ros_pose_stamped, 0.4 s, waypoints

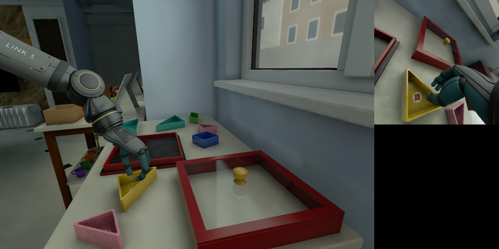R 620 49 858, -8 7 -99, 79 -60 -10, 18, tips 13 24 105, 18 55 106, 3 54 105. Base. Camera 650 -358 1089, 23 93 -29, 96 -26 -5
pose: {position: {x: 0.6197, y: 0.0488, z: 0.8585}, orientation: {x: -0.894, y: -0.444, z: 0.020, w: 0.048}}
gripper: {position: 0.0176}
thumb: {thumb_x: 0.0129, thumb_y: 0.0243, thumb_z: 0.1045}
index: {index_x: 0.0179, index_y: 0.0546, index_z: 0.1056}
middle: {middle_x: 0.0033, middle_y: 0.0543, middle_z: 0.1051}
base: {forward: 0.0000, left: 0.0000, turn_left: 0.000}

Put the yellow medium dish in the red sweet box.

pose: {position: {x: 0.6327, y: 0.0478, z: 0.8319}, orientation: {x: -0.891, y: -0.451, z: 0.021, w: 0.047}}
gripper: {position: 0.0102}
thumb: {thumb_x: 0.0129, thumb_y: 0.0288, thumb_z: 0.1045}
index: {index_x: 0.0179, index_y: 0.0496, index_z: 0.1055}
middle: {middle_x: 0.0033, middle_y: 0.0503, middle_z: 0.1051}
